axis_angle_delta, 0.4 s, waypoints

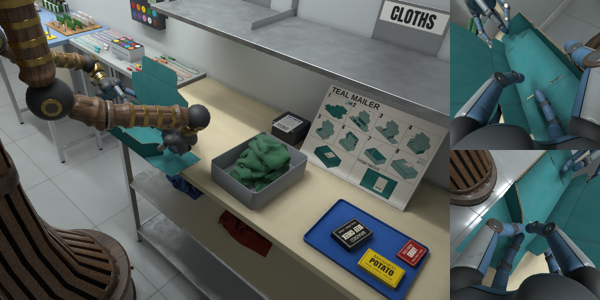R 473 -226 917, 7 65 -76, 99 2 11, 79, tips 0 -18 176, 14 0 179, 0 80 184, -15 0 179. L 480 56 921, 2 -86 -51, -100 -3 0, 173, tips 0 109 174, 15 0 179, 0 -84 180, -43 2 177. Base. Camera -185 -1101 1733, 59 53 -61, 69 -72 4

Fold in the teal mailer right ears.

right position: -1.0 -0.2 -0.1; rotation: -0.69 -0.24 0.68 8.9; gripper: 6.6; thumb: 0.0 0.7 -0.4; index: 0.0 0.0 0.0; middle: 0.0 -0.5 0.0; ring: 0.0 0.0 0.0
left position: -0.1 0.0 -0.3; rotation: -0.99 0.06 -0.09 0.6; gripper: 14.4; thumb: 0.0 -1.2 0.7; index: 0.0 0.0 -0.1; middle: -0.1 1.0 0.0; ring: -1.8 -0.4 0.3
base: 0.0 0.0 0.0
